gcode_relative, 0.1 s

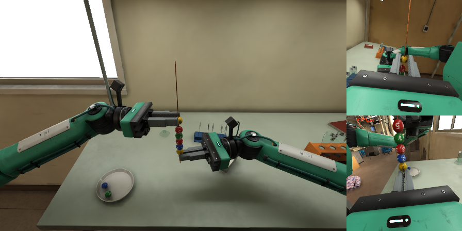R 472 -25 129, -18 98 -4, 98 18 4, 4. L 477 1 258, -18 -98 13, -98 19 8, 19. Base. Head 1 35. Camera 143 1 501, 82 1 -57, 1 -100 0

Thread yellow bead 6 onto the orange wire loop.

T1 G91 G1 X0.0 Y0.0 Z0.0 A0.0 B0.0 C0.0 S0.0
T2 G91 G1 X0.0 Y0.0 Z0.0 A0.0 B0.0 C0.0 S16.0
